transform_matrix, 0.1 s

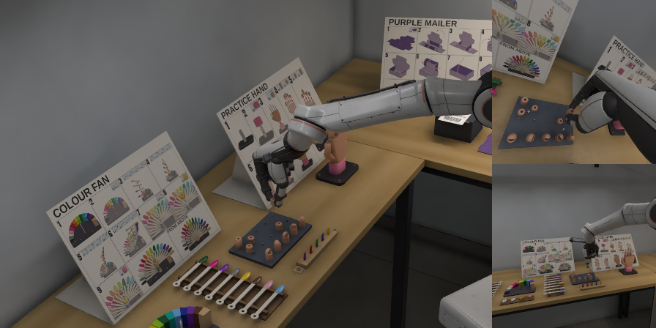R 579 398 109, -1 -1 -100, 100 8 -1, 2, tips 21 48 176, 23 82 178, 9 61 93, -14 58 83, -30 58 75. Base. Camera -857 1221 1200, 76 -40 -51, -49 -87 -6
matrix: -0.080 0.997 -0.007 0.579 0.997 0.080 -0.006 0.398 -0.005 -0.007 -1.000 0.109; gripper: 0.002; thumb: 0.021 0.048 0.176; index: 0.023 0.082 0.178; middle: 0.009 0.061 0.093; ring: -0.014 0.058 0.083; little: -0.030 0.058 0.075
base: 0.000 0.000 0.000

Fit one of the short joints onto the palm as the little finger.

matrix: -0.123 0.992 -0.007 0.596 0.992 0.123 -0.007 0.363 -0.006 -0.008 -1.000 0.143; gripper: 0.000; thumb: 0.022 0.058 0.173; index: 0.024 0.073 0.175; middle: 0.009 0.061 0.091; ring: -0.015 0.059 0.080; little: -0.030 0.059 0.073
